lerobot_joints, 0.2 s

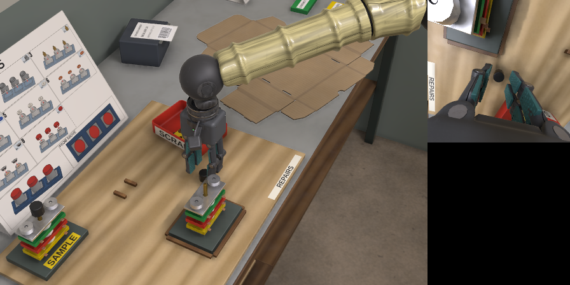R joints 118 26 64 97 -66 -76 -47, 754 -26 856, 0 0 -100, 95 32 0, 38. Torso joints 435. Camera 46 577 1774, 55 -49 -68, -67 -74 -1
{"j1.pos": 117.8, "j2.pos": 26.3, "j3.pos": 64.0, "j4.pos": 96.7, "j5.pos": -65.8, "j6.pos": -75.5, "j7.pos": -47.3, "grip.pos": 34, "t1.pos": 434.6}

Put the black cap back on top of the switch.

{"j1.pos": 117.3, "j2.pos": 26.2, "j3.pos": 63.2, "j4.pos": 97.1, "j5.pos": -66.5, "j6.pos": -74.3, "j7.pos": -47.0, "grip.pos": 34, "t1.pos": 434.6}
